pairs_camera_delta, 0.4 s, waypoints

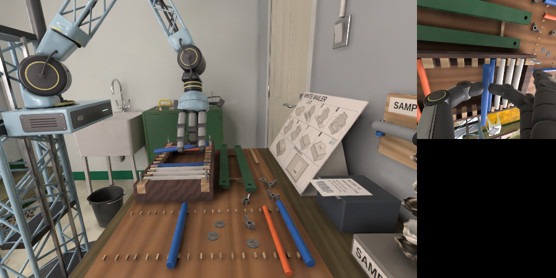R -44 21 711, 4 100 -1, -4 -1 -100, 8, tips 0 -18 158, 30 104 172, 0 13 160, -30 100 174. Camera 322, -5 -96 -27

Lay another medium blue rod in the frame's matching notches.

position x=+1 y=+21 z=+6 rotation rx=+3.3 ry=-0.4 rz=+2.8 grip=-8 thumb thumb_x=+0 thumb_y=+3 thumb_z=-1 index index_x=+0 index_y=+0 index_z=+0 middle middle_x=+0 middle_y=-4 middle_z=-2 ring ring_x=+0 ring_y=+0 ring_z=+0
